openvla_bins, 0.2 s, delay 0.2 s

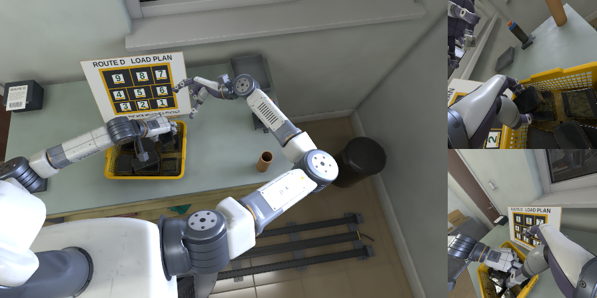R -134 -159 901, -75 59 31, -50 -81 31, 96, tips 15 -12 123, 23 106 124, 6 106 125, -10 40 66, -22 39 59. L -228 -54 1032, -3 21 98, -86 49 -14, 43, tips 15 -16 124, 24 -74 125, 6 -75 125, -10 -40 61, -21 -39 55. Base. Camera 1052, 1 -36 -93

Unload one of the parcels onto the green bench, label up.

119 128 125 105 126 130 255 128 128 128 128 128 128 128 128 128 128 128 128 128 128 128 121 122 113 128 146 109 75 128 128 128 128 128 128 128 128 128 128 127 127 128 127 127 128 128 128
